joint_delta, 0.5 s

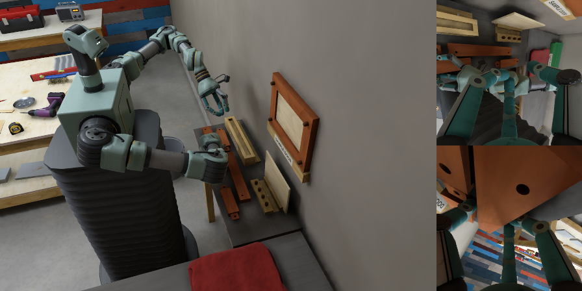R joints 71 6 -111 92 74 -33 -83, 394 183 818, -2 65 -76, -99 -10 -7, 36, tips 0 -62 146, 8 4 147, -8 4 147. L joints 99 59 -97 131 95 -52 -134, 454 117 1088, 35 -61 -71, 57 -46 67, 22, tips 0 39 147, 8 -4 147, -8 -4 147. Torso joints 415. Base. Camera 366 -965 1841, 5 76 -65, 99 -11 -5

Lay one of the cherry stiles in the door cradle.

R503500499496509504491493t500528498i475486482m524487482 L460569448516556455474499i499500500m501500500 B500500500
